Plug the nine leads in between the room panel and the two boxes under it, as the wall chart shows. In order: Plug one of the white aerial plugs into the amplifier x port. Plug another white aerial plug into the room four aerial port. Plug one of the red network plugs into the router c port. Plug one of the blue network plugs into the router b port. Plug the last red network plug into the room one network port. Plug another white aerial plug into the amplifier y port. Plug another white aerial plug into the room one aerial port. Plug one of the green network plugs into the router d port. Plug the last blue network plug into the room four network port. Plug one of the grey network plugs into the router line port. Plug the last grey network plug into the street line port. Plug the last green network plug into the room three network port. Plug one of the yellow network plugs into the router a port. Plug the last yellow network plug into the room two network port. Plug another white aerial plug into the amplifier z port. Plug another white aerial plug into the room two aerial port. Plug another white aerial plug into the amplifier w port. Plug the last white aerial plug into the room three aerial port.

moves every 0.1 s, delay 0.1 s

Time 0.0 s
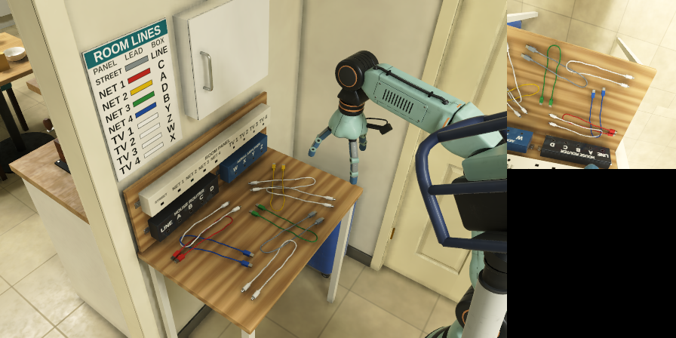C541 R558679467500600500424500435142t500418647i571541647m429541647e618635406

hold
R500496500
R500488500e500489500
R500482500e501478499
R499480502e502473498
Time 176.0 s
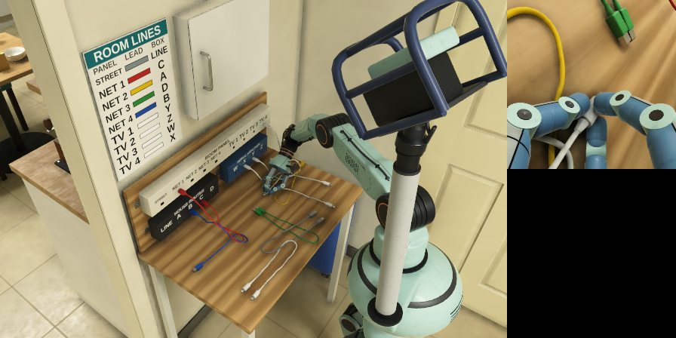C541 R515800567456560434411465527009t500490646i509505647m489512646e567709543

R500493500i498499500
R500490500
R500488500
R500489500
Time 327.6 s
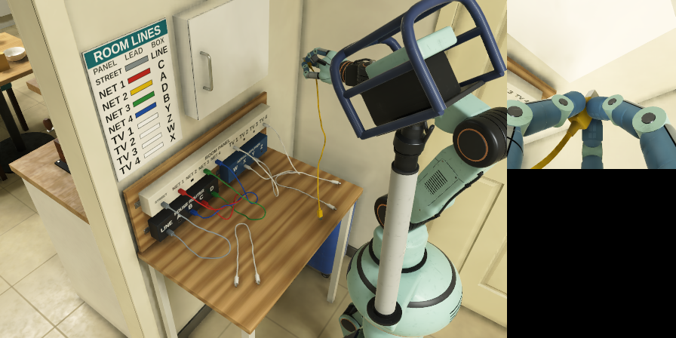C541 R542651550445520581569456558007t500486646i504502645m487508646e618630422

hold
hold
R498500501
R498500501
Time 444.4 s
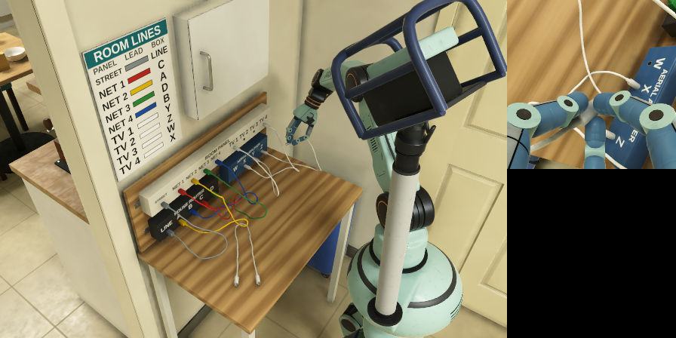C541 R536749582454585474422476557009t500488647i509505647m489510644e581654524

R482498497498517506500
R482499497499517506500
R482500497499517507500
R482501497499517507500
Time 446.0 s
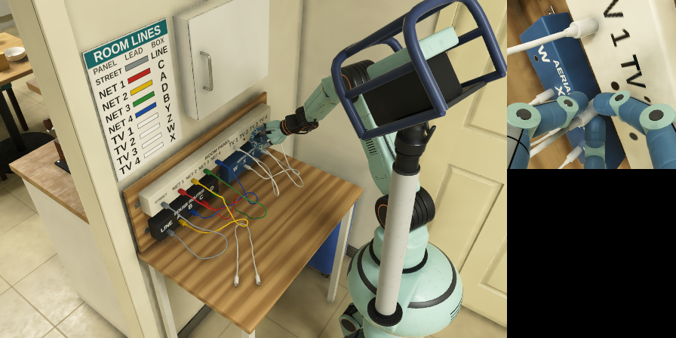C541 R499751583427561530505462592009t500488647i509505647m489510644e570648512

hold
R499500501
hold
hold
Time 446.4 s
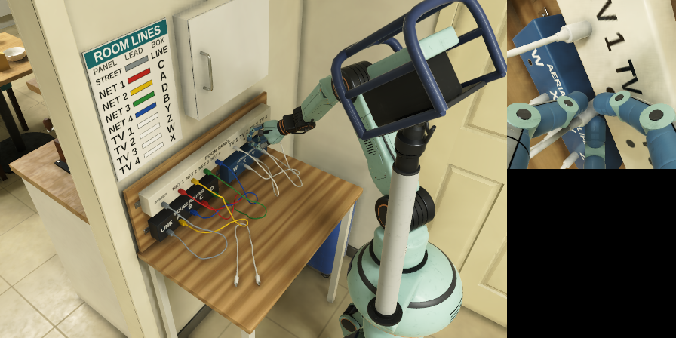C541 R498751584427561530505461592009t500488647i509505647m489510644e570648512

hold
R496498501500499499500
R493496503499497497500
R494498503
R496500503
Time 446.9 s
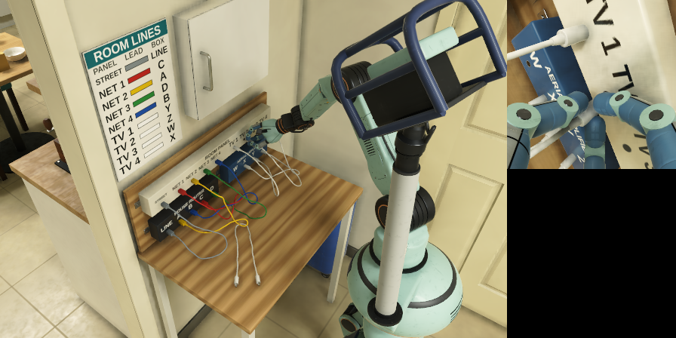C541 R497751585428563528503462592009t500488647i509505647m489510644e569649512

R497501502
R498501502
R498501502
hold
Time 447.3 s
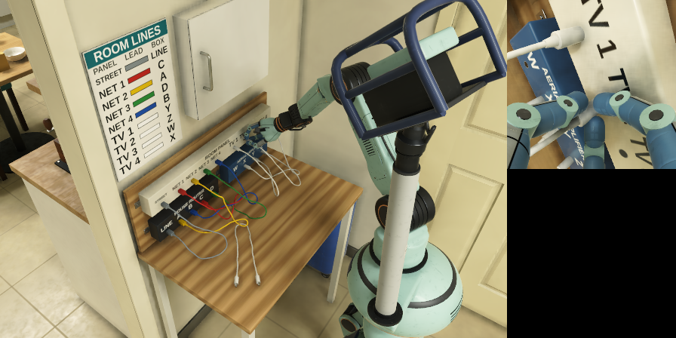C541 R496751586428563528502462593009t500488648i509505647m489509644e569649513

R498501501
R498501501
R497501502
R497500502
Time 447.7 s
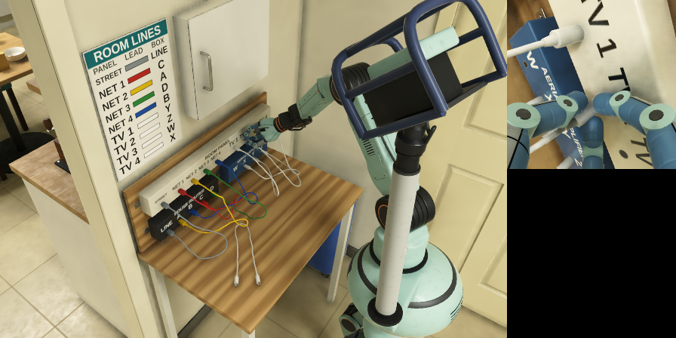C541 R495751586428563528502462593009t500488648i509505646m488508644e568650513

R496500502
hold
hold
hold
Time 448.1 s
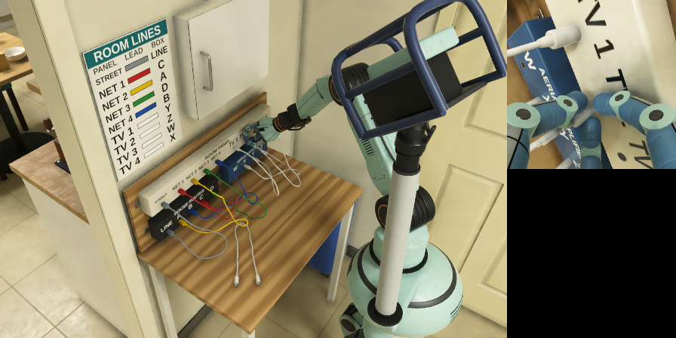C541 R495751587428564528502462593009t500488648i509505646m487507644e568650514

R497500501
R497500502
R497500502
R496500502
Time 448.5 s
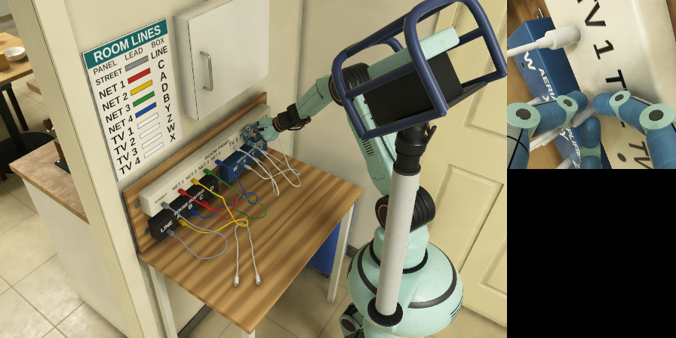C541 R495751587428564528502462593009t500487648i509505646m487506644e568650514

hold
hold
hold
R499500501t500507497m507494496
R500500500500501501500t500502499m502498499
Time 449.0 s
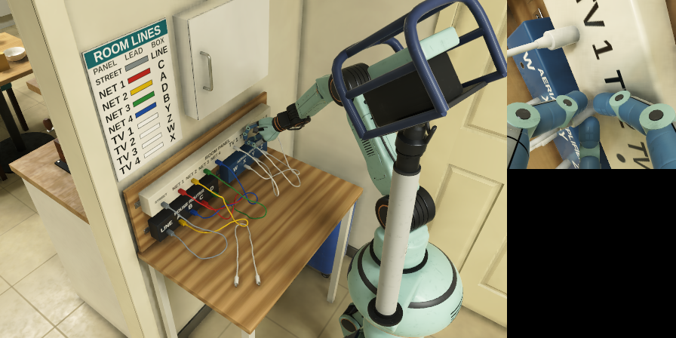C541 R494751587428564528502462593009t500487648i509505646m486506644e568651514

R502501498502505503500t500499500i501501500m499500500
R504503496504510505500t500497500i503502500m497501500
R506504494504513507500t500495500i505503500m496502500
R507504494504514507500t500493499i507504500m493505501
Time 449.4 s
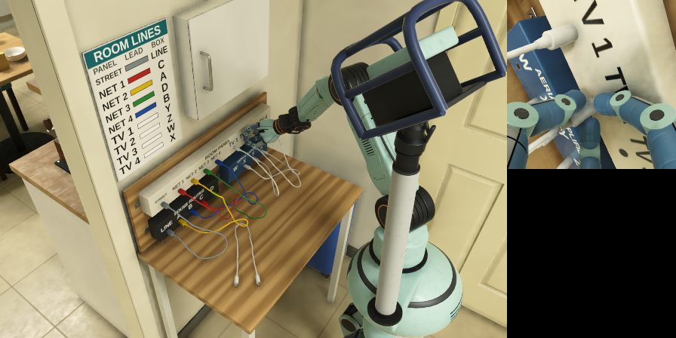C541 R495752586428560535511460591012t500485648i510506646m485507645e568649512

R506504496504512506500t500495499m496504502
R504503497503509504500t500498499m500501502
R503502499502505502500m503499501
R501500500
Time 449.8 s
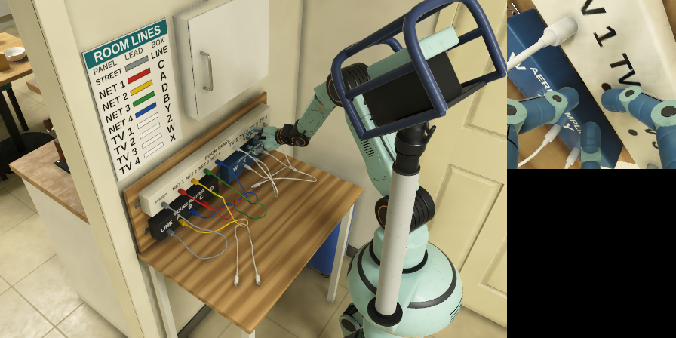C541 R498753585430551550530457585025t500479647i516509646m480511646e566649510

Rt500501500
Rm501500500
Rt500497500i503502500m497502500
hold
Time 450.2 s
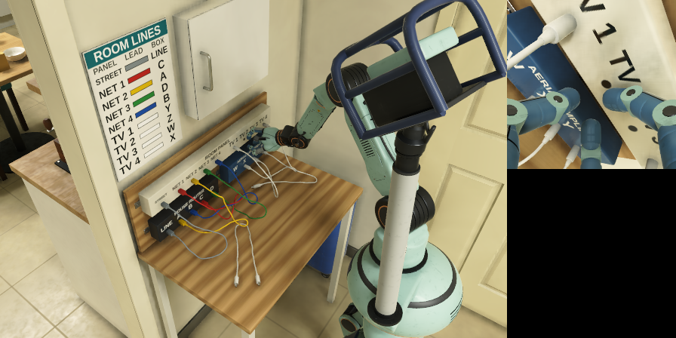C541 R498753585431551551531457585024t500480647i517510646m483510646e566649510

R501500500
hold
hold
R500499500
hold
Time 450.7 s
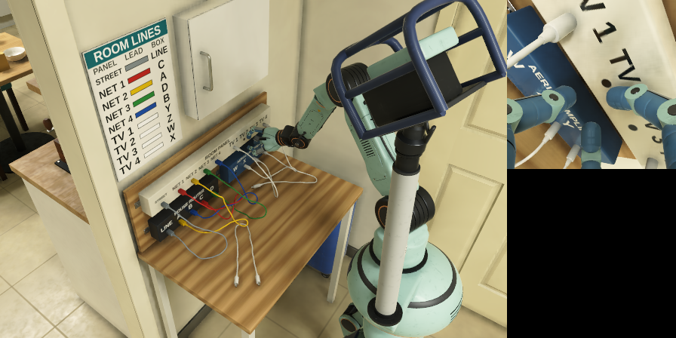C541 R498753585431550551531457585030t500477647i519512646m480511646e566649510

R503497498
R508494494
R515491490499500498500
R522492487497499497500
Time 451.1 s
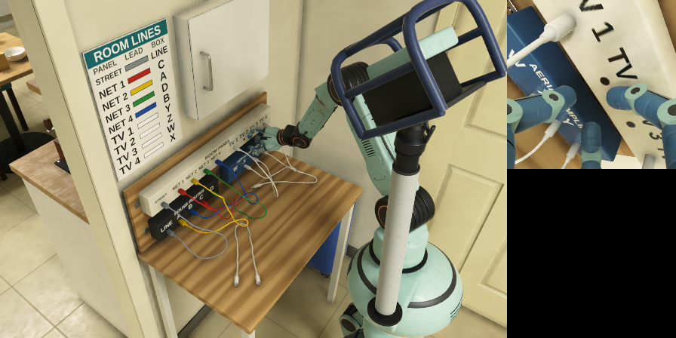C541 R500751583431550551531457585030t500477647i519512647m480511646e567647509

R531494483494498495500
R539499480491497492500
R542504480489496490500
R541510482488495489500
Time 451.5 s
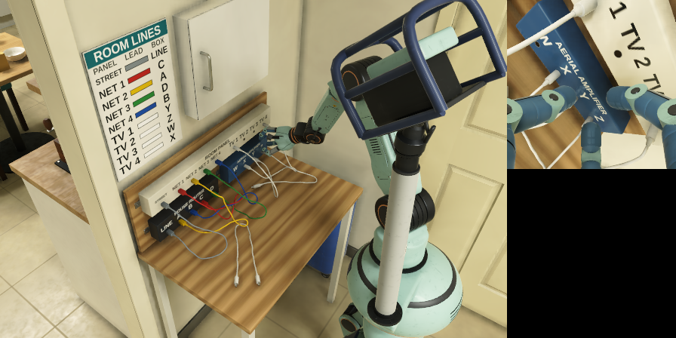C541 R513749576434560545526461589030t500477647i520512647m480511646e575639503

R538514485488495488500
R534516487488495488500
R534519490488495487500
R532523495488496487500
